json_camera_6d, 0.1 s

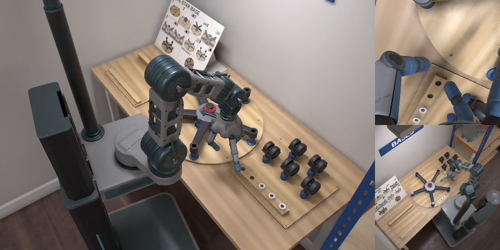R 140 76 1316, 0 68 73, 96 -22 20, 38, tips 0 -29 158, 124 0 138, 0 28 157, -124 0 138. Base. Camera 1130, -1 -68 -73
{"arm": {"position": [0.140, 0.076, 1.316], "rotation": [-0.293, -0.701, 0.650, 0.956, -0.217, 0.196], "gripper": 0.038, "thumb": [0.000, -0.029, 0.158], "index": [0.124, 0.000, 0.138], "middle": [0.000, 0.028, 0.157], "ring": [-0.124, 0.000, 0.138]}, "base": [0.000, 0.000, 0.000]}

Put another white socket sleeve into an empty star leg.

{"arm": {"position": [0.193, 0.118, 1.293], "rotation": [-0.293, -0.693, 0.659, 0.956, -0.228, 0.186], "gripper": 0.038, "thumb": [0.000, -0.029, 0.157], "index": [0.123, 0.000, 0.139], "middle": [0.000, 0.028, 0.157], "ring": [-0.124, 0.000, 0.138]}, "base": [0.000, 0.000, 0.000]}
